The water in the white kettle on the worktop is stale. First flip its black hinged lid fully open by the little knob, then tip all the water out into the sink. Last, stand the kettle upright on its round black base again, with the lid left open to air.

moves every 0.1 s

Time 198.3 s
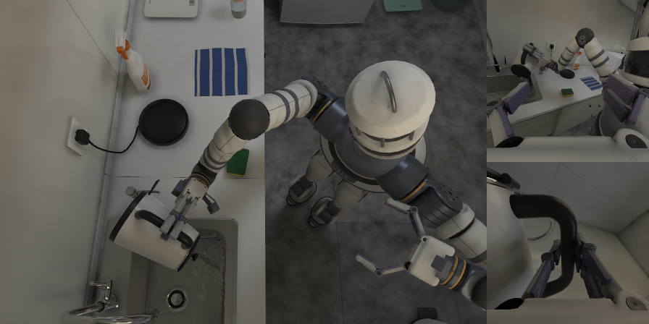C572 R454703271466456417549416524022e502668329 L567677270418520553548475584120e669705232

hold
hold
hold
hold
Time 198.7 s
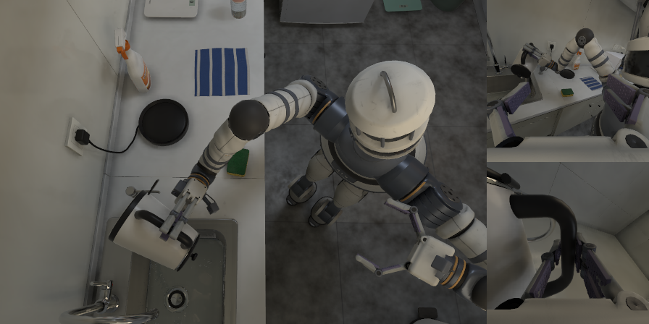C572 R454703271467456417550417524022e502668329 L567677270418520553548475584120e669705232

hold
hold
hold
hold
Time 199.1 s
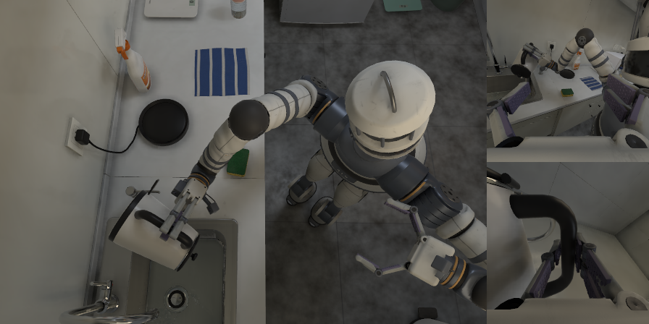C572 R454703271467456417550417524022e502668329 L567677270418520553548475584120e669705232

hold
hold
hold
hold
